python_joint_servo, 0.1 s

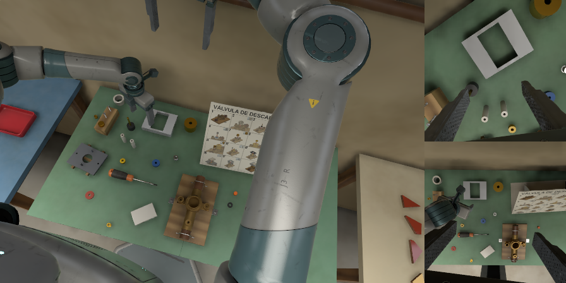R joints 115 -1 -95 63 115 -96 64, 637 92 589, 0 0 -100, 0 -100 0, 128. L joints 72 41 -97 94 75 -73 40, 607 254 142, -1 0 -100, -27 -96 0, 88. Torso joints 925. Base. Camera 165 -131 1037, 45 8 -89, 36 -93 10
right.servo_j([2.008, -0.020, -1.663, 1.099, 2.001, -1.681, 1.122])
right.gripper.move(0.128)
left.servo_j([1.262, 0.716, -1.693, 1.632, 1.307, -1.270, 0.693])
left.gripper.move(0.088)
torso.move(0.925)
base.move(0.000, 0.000, 0.000)

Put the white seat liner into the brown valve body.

right.servo_j([1.959, 0.124, -1.684, 1.339, 1.957, -1.600, 1.199])
left.servo_j([1.229, 0.750, -1.680, 1.481, 1.332, -1.209, 0.511])
left.gripper.move(0.073)
